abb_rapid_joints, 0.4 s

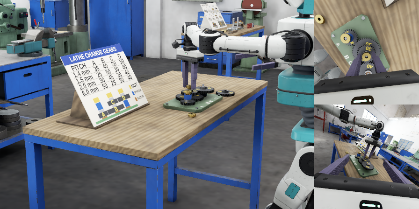R joints -13 7 35 137 96 -84 117, 366 -179 1036, 56 82 -7, 81 -54 22, 128. L joints 89 8 -84 62 -93 94 126, 554 39 942, 0 0 -100, 95 -30 0, 39. Torso joints 359. Base. Camera -395 2007 1441, 48 -84 -26, -87 -50 0
T_ROB_R: MoveAbsJ [-12.8,6.6,35.5,136.9,96.4,-84.1,117.1], vmax, fine, tool0;
T_ROB_R: g_MoveTo 128.0;
T_ROB_L: MoveAbsJ [88.9,8.2,-84.3,61.5,-93.4,94.5,125.8], vmax, fine, tool0;
T_ROB_L: g_MoveTo 38.8;
Set_torso [359.0];
Set_base [0.0,0.0,0.0];

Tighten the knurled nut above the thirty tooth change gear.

T_ROB_L: MoveAbsJ [88.7,8.4,-83.9,61.8,-93.9,94.6,159.1], vmax, fine, tool0;
T_ROB_L: g_MoveTo 19.8;
